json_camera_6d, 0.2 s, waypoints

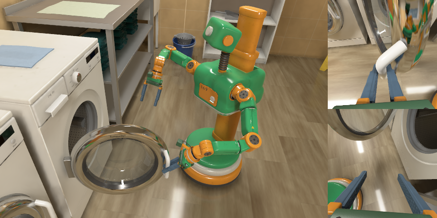R -86 -42 1350, -28 95 16, -86 -32 40, 80. L 7 270 1089, -73 48 48, 15 -57 80, 19. Camera 1308, 3 -80 -59
{"right": {"position": [-0.086, -0.042, 1.350], "rotation": [-0.427, 0.028, -0.904, -0.860, -0.322, 0.396], "gripper": 0.080}, "left": {"position": [0.007, 0.270, 1.089], "rotation": [-0.665, -0.662, -0.345, 0.154, -0.574, 0.804], "gripper": 0.019}}

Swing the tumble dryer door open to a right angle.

{"right": {"position": [-0.086, -0.041, 1.350], "rotation": [-0.428, 0.029, -0.903, -0.860, -0.321, 0.397], "gripper": 0.080}, "left": {"position": [0.003, 0.304, 1.047], "rotation": [-0.646, -0.632, -0.428, 0.041, -0.588, 0.808], "gripper": 0.000}}
